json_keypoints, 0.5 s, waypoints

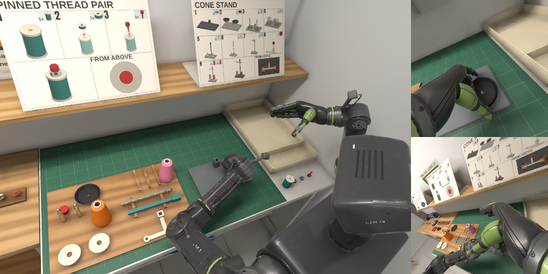R 357 -202 1183, 16 90 -42, 99 -17 0, 96, tips 15 -12 123, 21 106 124, 4 106 125, -13 107 122, -28 104 102. L 444 -174 836, -4 -33 -94, -98 17 -1, 72, tips 15 12 123, 15 -105 124, 6 -44 74, -10 -40 66, -21 -39 60. Base. Camera 43 415 1681, 53 -48 -70, -56 -81 14
{"right": {"points": [338.4, -309.2, 1232.7, 300.0, -191.9, 1182.4, 414.3, -211.7, 1182.7], "thumb": [15.0, -12.0, 123.1], "index": [21.1, 105.7, 124.2], "middle": [4.0, 106.2, 125.3], "ring": [-12.5, 106.7, 121.6], "little": [-28.1, 104.4, 102.2]}, "left": {"points": [449.7, -134.4, 949.1, 399.3, -165.5, 835.1, 489.6, -181.6, 836.5], "thumb": [14.9, 12.4, 122.9], "index": [15.1, -105.2, 123.6], "middle": [6.1, -43.6, 73.8], "ring": [-9.6, -40.1, 65.8], "little": [-20.9, -38.8, 59.8]}, "base": [0.0, 0.0, 0.000]}

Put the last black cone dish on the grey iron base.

{"right": {"points": [338.4, -309.3, 1232.8, 300.0, -192.0, 1182.3, 414.3, -211.8, 1182.7], "thumb": [14.9, -11.9, 123.1], "index": [21.1, 105.6, 124.3], "middle": [3.9, 106.2, 125.3], "ring": [-12.6, 106.7, 121.6], "little": [-28.2, 104.3, 102.2]}, "left": {"points": [451.9, -128.8, 974.6, 401.7, -160.0, 860.6, 491.6, -175.9, 861.9], "thumb": [15.2, 12.1, 123.3], "index": [15.0, -105.2, 123.6], "middle": [6.1, -43.7, 73.9], "ring": [-9.6, -40.0, 65.5], "little": [-20.7, -38.7, 59.8]}, "base": [-0.1, 0.2, 0.000]}
